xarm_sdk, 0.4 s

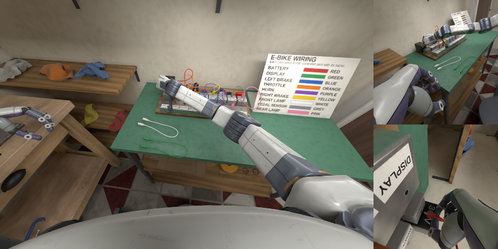R 781 78 87, 83 -26 -50, 32 95 3, 0, tips 18 36 106, 19 57 108, 7 45 63, -10 43 56, -22 42 51. L 390 479 183, -25 -49 -84, -75 64 -15, 24, tips 15 -28 124, 21 -66 125, 4 -66 125, -12 -67 122, -27 -69 109. Base. Camera 125 -3 538, 61 -3 -79, -5 -100 0
right.set_servo_cartesian([781.3, 78.2, 86.7, 176.4, 59.9, 158.4])
right.set_gripper_position(4)
right.move_thumb(18.2, 35.5, 105.6)
right.move_index(18.6, 56.5, 107.8)
right.move_middle(6.5, 45.5, 62.6)
right.move_ring(-10.0, 43.4, 55.7)
right.move_little(-22.0, 42.0, 51.1)
left.set_servo_cartesian([390.3, 478.9, 182.9, -169.6, -31.8, -136.1])
left.set_gripper_position(211)
left.move_thumb(15.1, -27.5, 124.4)
left.move_index(21.0, -66.1, 125.4)
left.move_middle(4.1, -66.5, 125.0)
left.move_ring(-12.4, -67.2, 121.7)
left.move_little(-27.4, -68.8, 109.3)
base.move(0.0, 0.0, 0.0)

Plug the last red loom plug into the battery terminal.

right.set_servo_cartesian([782.5, 77.1, 78.2, 173.8, 59.6, 156.1])
right.set_gripper_position(3)
right.move_thumb(20.1, 52.3, 95.0)
right.move_index(22.5, 37.5, 94.8)
right.move_middle(6.5, 45.1, 63.0)
right.move_ring(-10.2, 43.7, 55.4)
right.move_little(-21.6, 42.0, 51.2)
left.set_servo_cartesian([390.4, 478.6, 182.9, -169.7, -31.8, -136.1])
left.set_gripper_position(207)
left.move_thumb(15.2, -27.5, 124.4)
left.move_index(21.0, -66.4, 124.7)
left.move_middle(4.1, -65.8, 125.5)
left.move_ring(-12.4, -67.1, 121.7)
left.move_little(-27.3, -68.6, 109.3)
base.move(0.0, 0.1, 0.0)
